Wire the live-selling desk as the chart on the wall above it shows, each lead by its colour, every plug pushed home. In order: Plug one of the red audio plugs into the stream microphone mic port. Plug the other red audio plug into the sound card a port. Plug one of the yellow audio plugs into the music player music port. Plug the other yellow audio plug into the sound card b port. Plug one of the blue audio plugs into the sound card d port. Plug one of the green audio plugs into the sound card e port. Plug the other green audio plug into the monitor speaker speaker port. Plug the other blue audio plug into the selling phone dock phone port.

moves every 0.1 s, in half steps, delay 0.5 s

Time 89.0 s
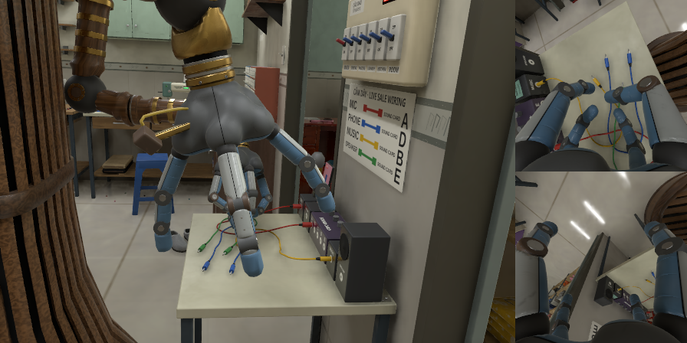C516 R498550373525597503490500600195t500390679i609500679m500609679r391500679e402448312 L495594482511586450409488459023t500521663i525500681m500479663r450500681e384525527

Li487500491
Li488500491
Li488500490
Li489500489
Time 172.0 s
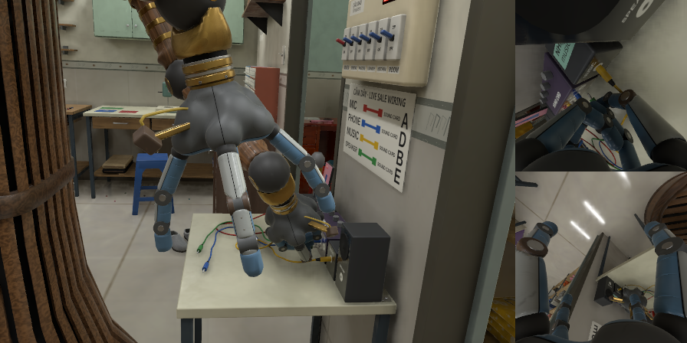C516 R499550373525597503490500600195t500390679i609500679m500609679r391500679e402448312 L535608470538581545512544411002t500497664i474500610m500475667r515500640e453512518

L512498505
L511498502
L509500502
hold
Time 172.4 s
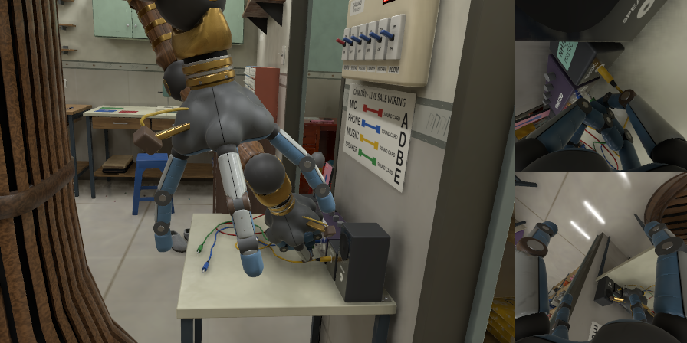C516 R498550373525597503490500600195t500390679i609500679m500609679r391500679e402448312 L536608470544579544511544411002t500497664i474500610m500475667r515500640e452513520

hold
hold
hold
L503498503
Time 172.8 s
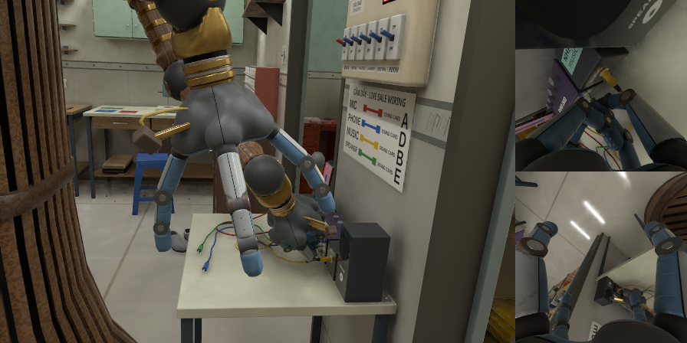C516 R499550373525597503490500600195t500390679i609500679m500609679r391500679e402448312 L539608471547577543510544411002t500497663i474500610m500475667r515500640e452513520

L506498502
hold
hold
hold
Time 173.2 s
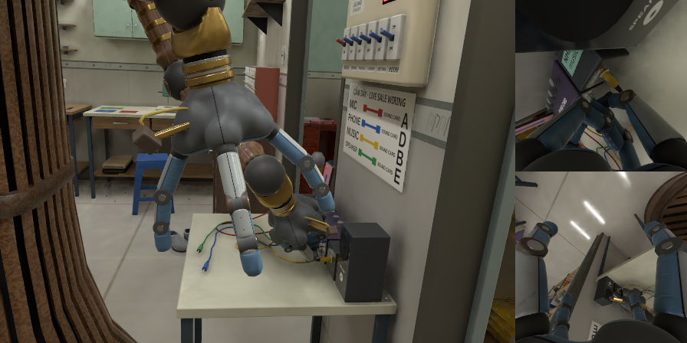C516 R498550373525597503490500600195t500390679i609500679m500609679r391500679e402448312 L539608471547577543509544411002t500497664i474500610m500475667r515500640e452513520

L493498502
L483498501
L476500500
L476498500
L484496500
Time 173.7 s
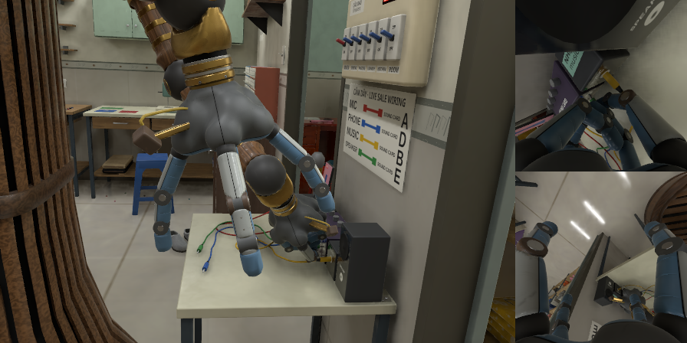C516 R498550373525597503490500600195t500390679i609500679m500609679r391500679e402448312 L540608471547577543509544410002t500496663i474500610m500475667r515500640e452513520

hold
L496500502
hold
L499500502501500498500
